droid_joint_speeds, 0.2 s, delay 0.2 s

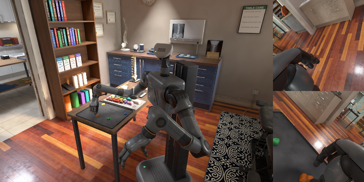R joints 11 37 12 93 72 -90 -57, 531 -383 48, 1 7 -100, 51 86 6, 14, tips 16 25 123, 25 68 125, 6 44 74, -13 41 66. L joints -7 48 37 133 60 -99 11, 421 455 259, 0 0 -100, -100 0 0, 96, tips 17 13 122, 29 -106 123, 6 -107 125, -18 -107 121. Torso joints 588. Base. Camera 586 1006 833, -28 -87 -39, -95 31 -1

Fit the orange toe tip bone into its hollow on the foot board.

[-0.02, -0.03, -0.05, -0.09, -0.03, 0.06, -0.09, 0.94, 0.000, 0.008, 0.000, -0.001, -0.011, 0.000, 0.000, 0.000, 0.000, 0.000, 0.000, 0.000, 0.00, 0.00, 0.00, 0.00, 0.00, 0.00, -0.01, 0.00, 0.000, 0.000, 0.000, 0.000, 0.000, 0.000, 0.000, 0.000, 0.000, 0.000, 0.000, 0.000, 0.000, 0.000, 0.000, 0.00]
